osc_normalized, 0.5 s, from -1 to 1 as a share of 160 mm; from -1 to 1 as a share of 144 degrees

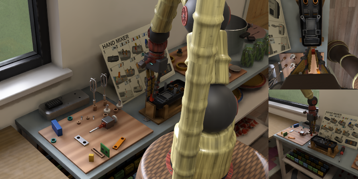R 500 -393 146, 1 1 -100, -100 5 -1, 13. Base. Camera -300 695 1038, 53 -64 -55, -75 -66 5

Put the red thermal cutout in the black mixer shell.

[-0.165, -0.431, 0.028, 0.000, 0.002, -0.005, 0.88, 0.000, 0.000, 0.000]
